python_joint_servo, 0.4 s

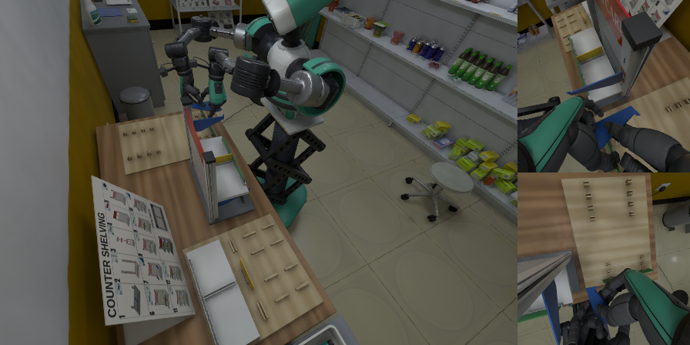R joints 95 49 -83 111 104 -96 114, 382 -90 991, -54 54 -65, 37 -54 -76, 0, tips 15 39 124, 23 51 125, 6 52 125, -10 42 56, -22 42 51. L joints 117 7 -101 110 -84 86 22, 363 -90 976, 28 -47 -84, 4 -87 50, 47, tips 16 -4 123, 15 -89 124, 6 -44 74, -10 -40 66, -21 -39 60. Torso joints 249. Base. Camera 603 780 1582, -35 -56 -75, -89 44 9
right.servo_j([1.653, 0.858, -1.441, 1.941, 1.822, -1.674, 1.985])
right.gripper.move(0.000)
right.move_thumb(0.015, 0.039, 0.124)
right.move_index(0.023, 0.051, 0.125)
right.move_middle(0.006, 0.052, 0.125)
right.move_ring(-0.010, 0.042, 0.056)
right.move_little(-0.022, 0.042, 0.051)
left.servo_j([2.043, 0.122, -1.769, 1.927, -1.461, 1.495, 0.382])
left.gripper.move(0.047)
left.move_thumb(0.016, -0.004, 0.123)
left.move_index(0.015, -0.089, 0.124)
left.move_middle(0.006, -0.044, 0.074)
left.move_ring(-0.010, -0.040, 0.066)
left.move_little(-0.021, -0.039, 0.060)
torso.move(0.249)
base.move(0.000, 0.000, 0.000)

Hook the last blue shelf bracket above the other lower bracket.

right.servo_j([1.653, 0.858, -1.441, 1.941, 1.823, -1.674, 1.985])
right.move_thumb(0.017, 0.056, 0.117)
right.move_index(0.021, 0.042, 0.122)
right.move_middle(0.005, 0.043, 0.120)
right.move_ring(-0.010, 0.042, 0.057)
right.move_little(-0.021, 0.042, 0.051)
left.servo_j([2.085, 0.185, -1.720, 1.992, -1.412, 1.535, 0.384])
left.move_thumb(0.015, -0.005, 0.123)
